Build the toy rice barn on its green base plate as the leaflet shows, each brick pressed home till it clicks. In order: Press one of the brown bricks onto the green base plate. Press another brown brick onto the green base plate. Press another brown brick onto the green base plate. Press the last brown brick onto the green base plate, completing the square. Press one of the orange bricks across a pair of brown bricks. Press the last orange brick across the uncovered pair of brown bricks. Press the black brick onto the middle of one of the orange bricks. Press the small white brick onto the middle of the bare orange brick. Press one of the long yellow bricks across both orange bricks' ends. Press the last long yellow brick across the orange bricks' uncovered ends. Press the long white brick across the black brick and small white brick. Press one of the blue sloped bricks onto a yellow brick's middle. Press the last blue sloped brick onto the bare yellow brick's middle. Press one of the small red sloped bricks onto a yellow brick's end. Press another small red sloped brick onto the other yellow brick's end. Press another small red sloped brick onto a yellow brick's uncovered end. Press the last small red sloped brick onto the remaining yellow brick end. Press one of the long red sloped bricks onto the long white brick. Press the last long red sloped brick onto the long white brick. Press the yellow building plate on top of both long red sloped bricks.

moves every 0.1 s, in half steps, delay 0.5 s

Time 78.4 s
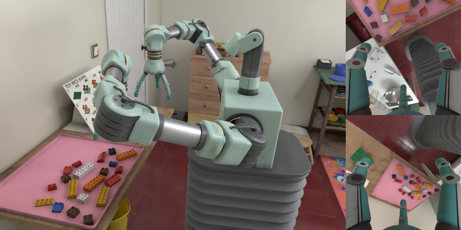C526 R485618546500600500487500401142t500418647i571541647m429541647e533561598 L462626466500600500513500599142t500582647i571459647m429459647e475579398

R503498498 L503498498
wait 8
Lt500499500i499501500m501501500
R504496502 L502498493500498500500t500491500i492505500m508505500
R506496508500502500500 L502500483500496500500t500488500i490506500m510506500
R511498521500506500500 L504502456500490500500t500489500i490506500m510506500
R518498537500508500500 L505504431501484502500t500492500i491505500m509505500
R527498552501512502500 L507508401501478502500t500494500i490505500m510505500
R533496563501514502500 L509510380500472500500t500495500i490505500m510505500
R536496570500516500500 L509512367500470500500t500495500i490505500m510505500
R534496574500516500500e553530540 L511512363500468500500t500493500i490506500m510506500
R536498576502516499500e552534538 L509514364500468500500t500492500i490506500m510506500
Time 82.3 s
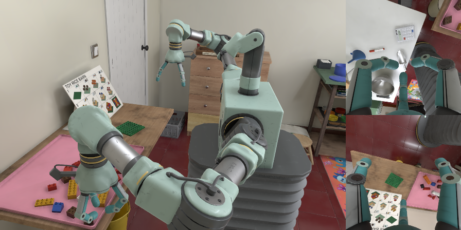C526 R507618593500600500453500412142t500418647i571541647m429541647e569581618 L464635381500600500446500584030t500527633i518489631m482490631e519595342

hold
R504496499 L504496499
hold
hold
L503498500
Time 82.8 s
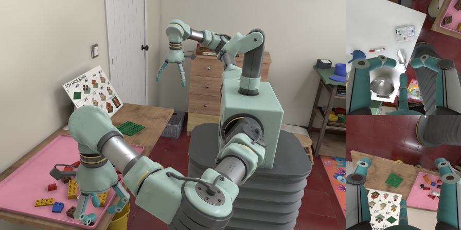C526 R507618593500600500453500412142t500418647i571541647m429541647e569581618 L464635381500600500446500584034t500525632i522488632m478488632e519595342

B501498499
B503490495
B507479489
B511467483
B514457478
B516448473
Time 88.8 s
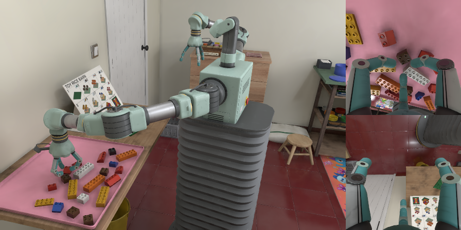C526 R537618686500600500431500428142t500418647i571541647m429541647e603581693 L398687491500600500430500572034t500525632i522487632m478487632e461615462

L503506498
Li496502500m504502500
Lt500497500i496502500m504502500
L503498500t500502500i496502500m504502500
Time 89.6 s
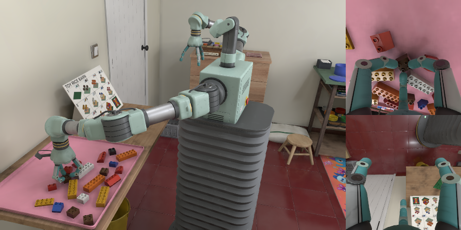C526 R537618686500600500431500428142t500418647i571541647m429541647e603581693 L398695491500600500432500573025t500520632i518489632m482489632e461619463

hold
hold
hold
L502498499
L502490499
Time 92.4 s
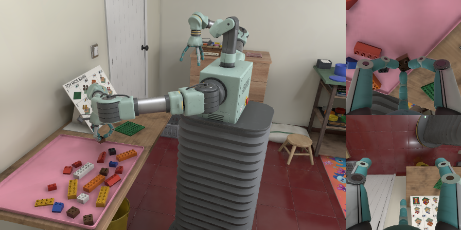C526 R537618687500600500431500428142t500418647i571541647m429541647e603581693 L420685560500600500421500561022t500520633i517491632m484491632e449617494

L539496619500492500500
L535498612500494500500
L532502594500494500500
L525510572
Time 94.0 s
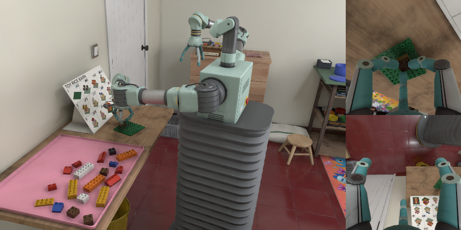C526 R537618687500600500431500428142t500418647i571541647m429541647e603580693 L436689611500600500414500552022t500520633i517491632m484491632e454622542

L491506492
L490512490
L494512492
L498508494
L500506497
L502508496
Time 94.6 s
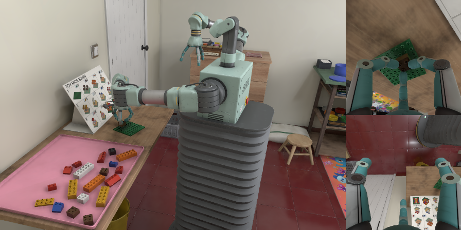C526 R537618687500600500431500428142t500418647i571541647m429541647e603580693 L436689610500600500414500552022t500520633i517491632m484491632e454622542

L503508498
L502506496
hold
L500502497
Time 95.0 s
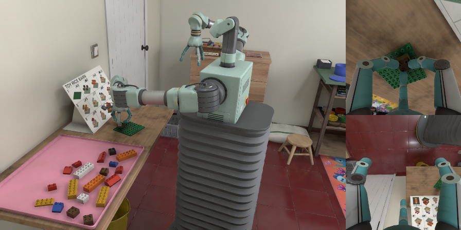C526 R537618687500600500431500428142t500418647i571541647m429541647e603580693 L434692609500600500414500552022t500520633i517491632m484491632e454623541

hold
hold
hold
L500506497t500493496i490505494m509505494
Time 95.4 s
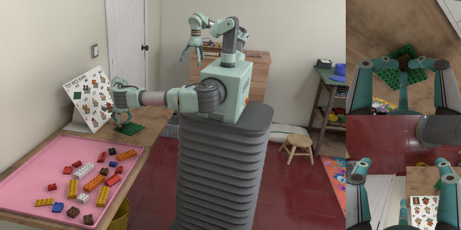C526 R537618687500600500431500428142t500418647i571541647m429541647e603580693 L434693609500600500414500552022t500520633i517491632m484491632e454624541

L500510497t500491495i488507492m511507493
L503514498
L503520498m512507492
L502524496
L502524496
L502526496
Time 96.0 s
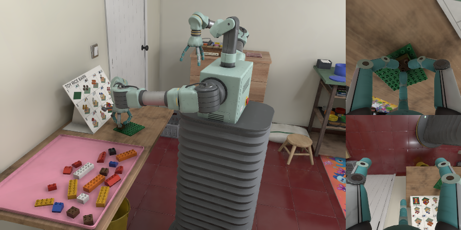C526 R537618687500600500431500428142t500418647i571541647m429541647e603580693 L434693609500600500414500552022t500520632i517490632m484491632e454624542

L502526496
L502526496
hold
hold
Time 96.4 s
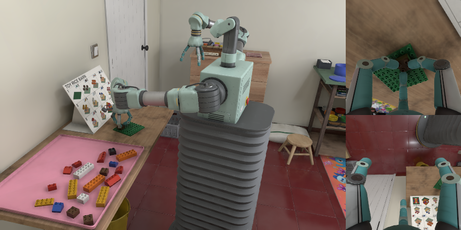C526 R537618686500600500431500428142t500418647i571541647m429541647e603580693 L434694609499600501414499551022t500520632i517490631m484490631e454625542

L502516496
L502506496t500494497i490506496m509506496
L502500496t500498499i496502499m503502499
L502494496t500501500i501500500m499500500
L502492496t500502500i501499500m499499500
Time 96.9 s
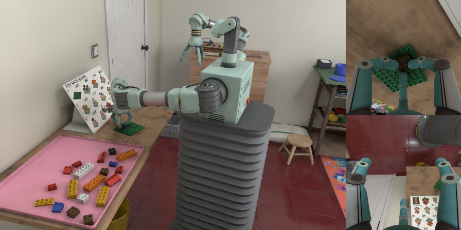C526 R537618686500600500431500428142t500418647i571541647m429541647e603580693 L434695609499600501414499551023t500519631i517490631m484490630e454626542

L503490498t500500499i500500499m500500499
L505482496t500503500i502499500m498499500
L504476492t500504500i503498501m497498501
L501466474500498500500t500504501m496498502
L498460451i503499502
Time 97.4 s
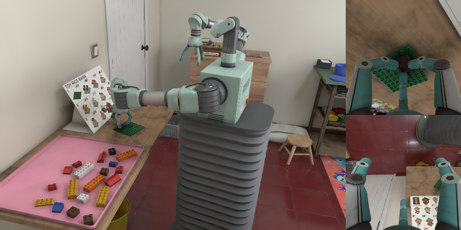C526 R537618687500600500431500428142t500418647i571541647m429541647e603580693 L434694609500600500414500552023t500520632i517490631m483490631e454625542

L495456411i502499501m498499501
L495458378500498500500
L492468352
L491478340500498500500
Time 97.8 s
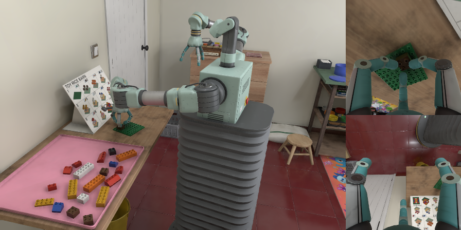C526 R537618687500600500431500428142t500418647i571541647m429541647e603580693 L434692609500600500414500552027t500522631i519489631m482489630e454624541

L492490335499498498500
L493496334499496498500
L493498334
L490498333
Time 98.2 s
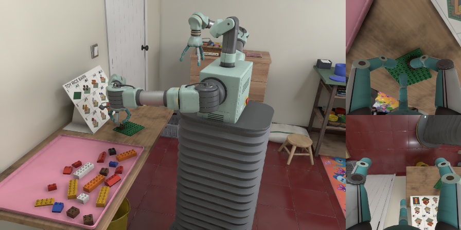C526 R537618687500600500431500428142t500418647i571541647m429541647e603580693 L433686597499600500414499551033t500525632i521488632m479488632e449619528

L490498333500498500500
L490498333
L492498332500496500500
L490498333
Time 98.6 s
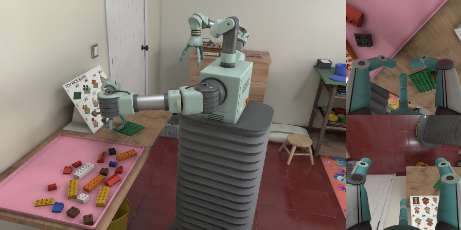C526 R537618686500600500431500428142t500418647i571541647m429541647e603581693 L431684570499600500413499549033t500525632i522487632m479488632e448617502

L492498335
L492498335499498498500
L492498335499496498500
L492498335
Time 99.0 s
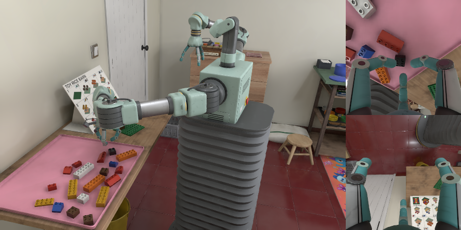C526 R537618687500600500431500428142t500418647i571541647m429541647e603581693 L429684542499600500412499548033t500525632i522487632m479488632e454616476

L492498335498496501500
L492498335
L493498334
L492498335500498500500
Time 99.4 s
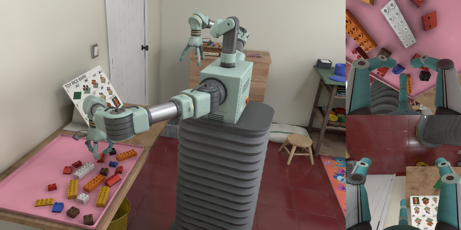C526 R537618686500600500431500428142t500418647i571541647m429541647e603581693 L426684514500600501412499547033t500525632i522487632m479488632e465614455

L493496339
L494498351500496500500
L494502374
L496508402
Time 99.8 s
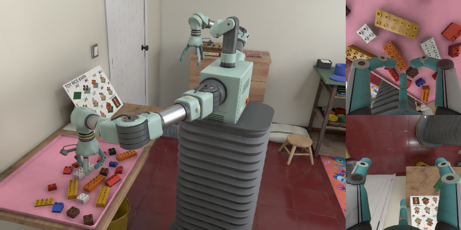C526 R537618686500600500431500428142t500418647i571541647m429541647e603580693 L424684486500600500411500545033t500525632i522487632m479488632e478613442

L498514436
L500516464
L501512484
L502508496
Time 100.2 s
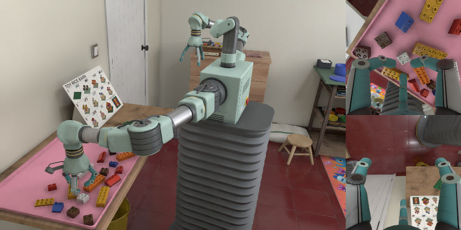C526 R537618686500600500431500428142t500418647i571541647m429541647e603580693 L422684458500600501410500544033t500525632i522487632m479488632e487612434

hold
hold
hold
hold
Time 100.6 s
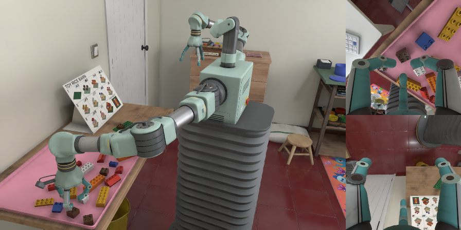C526 R537618686500600500431500428142t500418647i571541647m429541647e603580693 L421686445500600501410500543033t500525632i522487632m479488632e489613433

hold
hold
hold
hold
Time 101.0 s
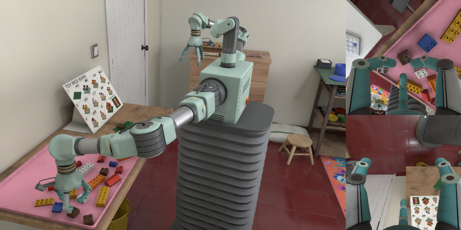C526 R537618686500600500431500428142t500418647i571541647m429541647e603580693 L421688444500600500410500543033t500525632i522487632m479488632e489613433

hold
L501502502
L501514502
L502526503
L504532502
L503530500498502501500
L503522500
L503512500t500494500i496502500m504502500
L503504500500500500500
Li496502500
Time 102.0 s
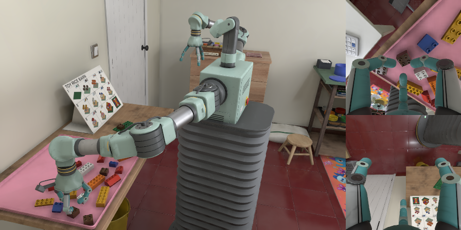C526 R537618686500600500431500428142t500418647i571541647m429541647e603580693 L421690444500600500410500543033t500525632i522487632m479488632e488614434

Lt500497500i496502500m504502500
Lt500500501i496502500m503502500
Lt500502500i500501500m499500500
Lt500500498i497502498m502502498
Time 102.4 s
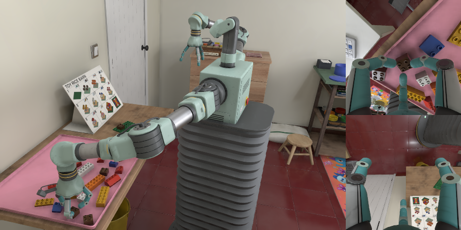C526 R537618686500600500431500428142t500418647i571541647m429541647e603580693 L421694444500600500410500544032t500524632i521488632m479488632e488615434

Lt500498498i496503497m504502497
Lt500496498i495503497
Lt500497499m504502498
hold
Lt500496498i495503497m505503497
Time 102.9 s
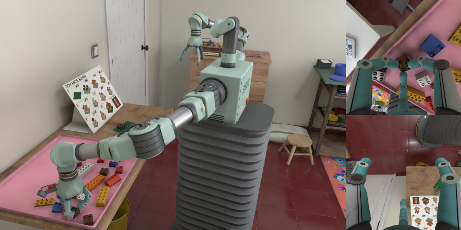C526 R537618686500600500431500428142t500418647i571541647m429541647e603580693 L421695444500600500410500544024t500520633i518490633m483490632e488615434

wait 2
L501494502
L501486502
L503474513
L505460529
L508452557
L511448587500502500500
L515452615
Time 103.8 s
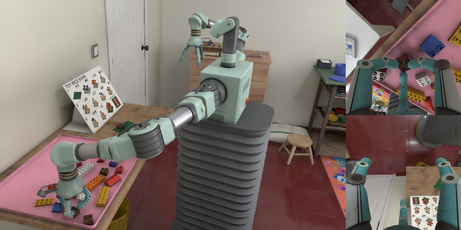C526 R537618686500600500431500428142t500418647i571541647m429541647e603580693 L421694444500600500410500544022t500520632i517490632m483490631e487615434

L516462632
L516476639500502500500
L517488643
L517494643500504500500
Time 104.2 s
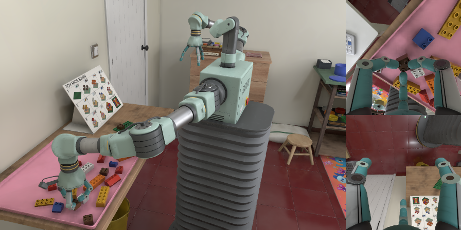C526 R537618686500600500431501428142t500418647i571541647m429541647e603580693 L421688450500600500410500544022t500520632i517490632m483490631e488614434

L518498642
L517496641
L518498642502502499500
L517498643
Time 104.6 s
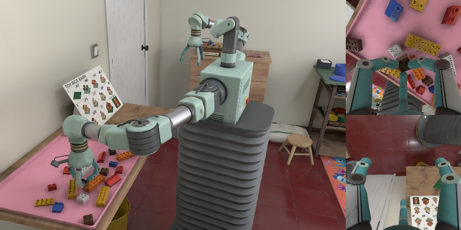C526 R537618686500600500431500428142t500418647i571541647m429541647e603580693 L424683472499600499411500545022t500520632i517490632m483490631e485613436

L517498643502502499500
L516498642
L517498641500504500500
L517498641
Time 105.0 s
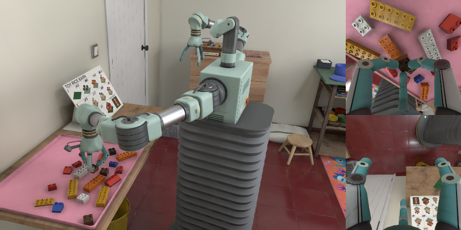C526 R537618686500600500431500428142t500418647i571541647m429541647e603580693 L427683496499600499411500546022t500520632i517490632m483490631e476615444

L517496641
L517496641501502502500
L517496641
L517498641503502500500
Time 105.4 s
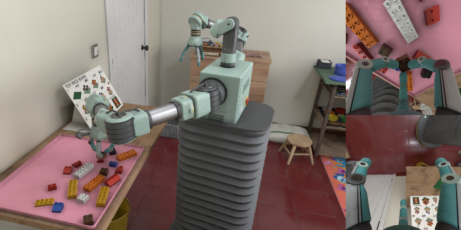C526 R537618686500600500431500428142t500418647i571541647m429541647e603580693 L430683521500600500412500547022t500520632i517490632m483490631e464617457

L517498641502504499500
L516498639
L516498639
L518496638501502502500
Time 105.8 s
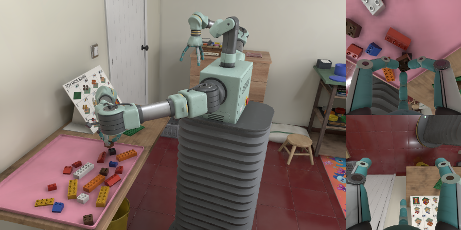C526 R537618686500600500431500428142t500418647i571541647m429541647e603580693 L433683545500600499413500549022t500520632i517490632m483490631e454619476

L519496639
L518496638501502502500
L516498639
L516498636500504500500
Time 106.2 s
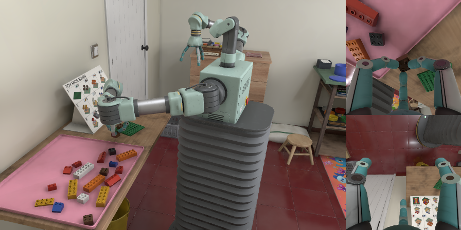C526 R537618687500600500431500428142t500418647i571541647m429541647e603581693 L436683570500600499413501550022t500520632i517491632m483490631e449621497

L516498632
L516500616
L512506594
L510510565i494503497m506504497
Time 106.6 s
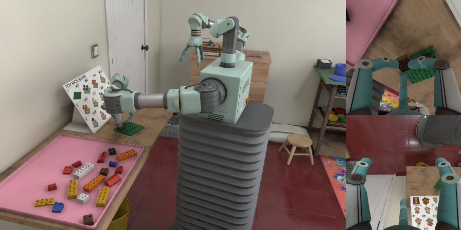C526 R537618687500600500431500428142t500418647i571541647m429541647e603581693 L439682594500600499414500551022t500520632i517491632m483490631e448621521

L506516538
L503514518
L501512504
L502506499501502502500
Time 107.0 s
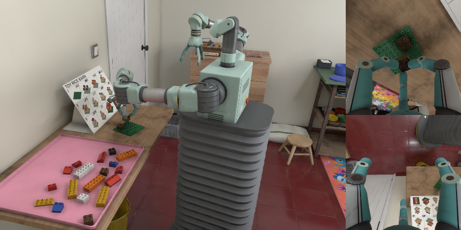C526 R537618687500600500431500428142t500418647i571541647m429541647e603580693 L442683616500600499415501552022t500520632i517491632m483490631e455620545

hold
hold
L502496496
hold
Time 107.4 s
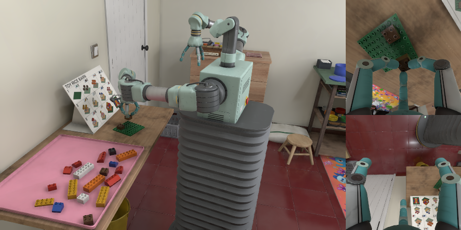C526 R537618687500600500431500428142t500418647i571541647m429541647e603580693 L443686623500600499415501552022t500520632i517491632m483491632e460621555

hold
L499502496
L500514493
L498526491
L500530493
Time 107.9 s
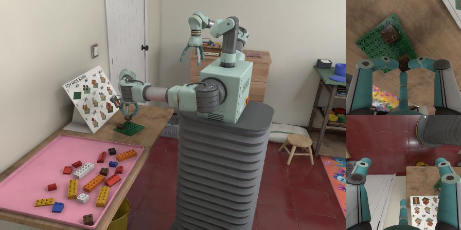C526 R537618687500600500431500428142t500418647i571541647m429541647e603580693 L443686623500600499415500553022t500520632i517491632m483491632e460622555

L499524496
L502518496
L503512498
L502508496
L500504497
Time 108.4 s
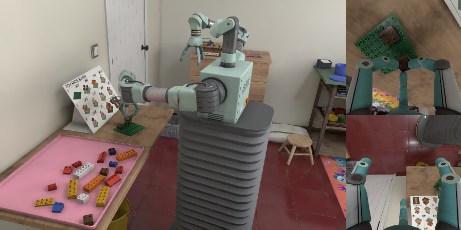C526 R537618687500600500431500428142t500418647i571541647m429541647e603580693 L443689623500600499415500553022t500520632i517491632m483491632e460623555

hold
hold
Lt500495497i493504496m507504496
Lt500494497m508504496
